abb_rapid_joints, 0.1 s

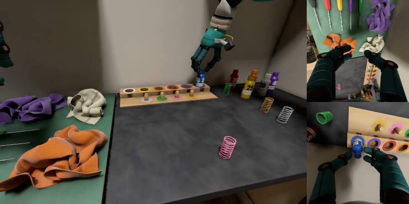R joints 84 64 -60 71 80 -73 -72, 652 -339 94, 25 3 -97, -14 99 0, 27, tips 0 -23 145, 12 21 146, -12 21 146. L joints 115 73 -89 132 -101 73 84, 444 160 182, 34 -2 -94, 94 -6 34, 30, tips 0 24 145, 12 -24 146, -12 -23 146. Torso joints 431. Base. Head -14 29. Camera 191 -22 233, 85 -22 -48, -25 -97 0
T_ROB_R: MoveAbsJ [83.5,63.5,-60.3,71.0,80.2,-72.9,-72.2], vmax, fine, tool0;
T_ROB_R: g_MoveTo 26.7;
T_ROB_R: Set_thumb [0.0,-22.5,144.9];
T_ROB_R: Set_index [11.5,21.3,146.4];
T_ROB_R: Set_middle [-11.5,21.2,146.1];
T_ROB_L: MoveAbsJ [115.2,73.4,-88.5,132.4,-101.3,73.4,83.6], vmax, fine, tool0;
T_ROB_L: g_MoveTo 29.8;
T_ROB_L: Set_thumb [0.0,23.7,145.3];
T_ROB_L: Set_index [11.5,-23.5,146.3];
T_ROB_L: Set_middle [-11.5,-22.9,146.2];
Set_torso [430.7];
Set_base [0.0,0.0,0.0];
Set_head [-14.2,28.6];

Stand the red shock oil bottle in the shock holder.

T_ROB_R: MoveAbsJ [83.8,63.7,-60.2,71.2,80.3,-73.2,-72.1], vmax, fine, tool0;
T_ROB_R: g_MoveTo 27.7;
T_ROB_R: Set_thumb [0.0,-22.7,144.8];
T_ROB_R: Set_index [11.5,21.5,146.3];
T_ROB_R: Set_middle [-11.5,22.4,146.1];
T_ROB_L: g_MoveTo 29.6;
T_ROB_L: Set_thumb [0.0,23.6,145.4];
T_ROB_L: Set_index [11.5,-23.2,146.3];
T_ROB_L: Set_middle [-11.5,-22.8,146.2];
Set_base [0.1,-0.1,0.0];
